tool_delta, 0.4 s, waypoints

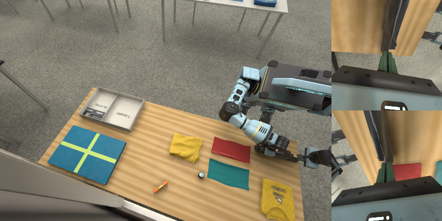R 615 1049 372, 9 97 23, -32 25 -92, 2. L 829 1051 303, 8 97 24, 31 -26 91, 2. Base. Camera 1136, -2 84 54, 100 2 0

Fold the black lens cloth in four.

R500537516512500500499 L500464517487500500498 B500500500
